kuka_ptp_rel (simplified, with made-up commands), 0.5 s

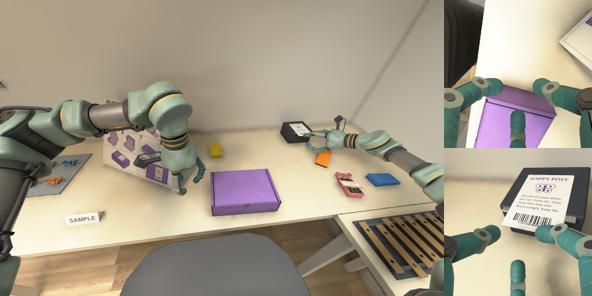R joints 56 69 -59 66 -58 45 -121, 639 -509 80, 79 42 -45, 6 -78 -63, 44, tips 0 -30 147, 26 15 146, -26 15 146. L joints 98 24 -81 118 -120 121 99, 392 61 150, 0 0 -100, 71 71 0, 38, tips 0 27 147, 23 -14 147, -24 -14 147. Torso joints 269. Base. Head -7 40. Camera 110 -13 514, 76 -9 -65, -12 -99 0

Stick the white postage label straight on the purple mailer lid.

R: PTP_REL {A1 2.38, A2 -3.14, A3 0.11, A4 -6.85, A5 -0.86, A6 6.44, A7 -5.72}
R: GRIP(35.3)
R: SET_thumb({thumb_x 0.0, thumb_y 5.2, thumb_z -0.1})
R: SET_index({index_x -4.3, index_y -2.1, index_z -0.1})
R: SET_middle({middle_x 4.3, middle_y -2.2, middle_z -0.1})
L: PTP_REL {A1 -0.01, A2 0.00, A3 -0.02, A4 -0.06, A5 0.00, A6 -0.01, A7 -0.05}
